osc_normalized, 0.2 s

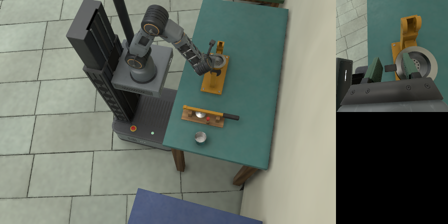R 400 133 142, 0 77 -64, 100 1 1, 52. Base. Camera 524 -729 1416, -18 36 -92, 96 26 -9

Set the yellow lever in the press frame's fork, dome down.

[0.002, -0.017, 0.124, 0.000, -0.031, -0.097, -0.10, 0.000, 0.000, 0.000]
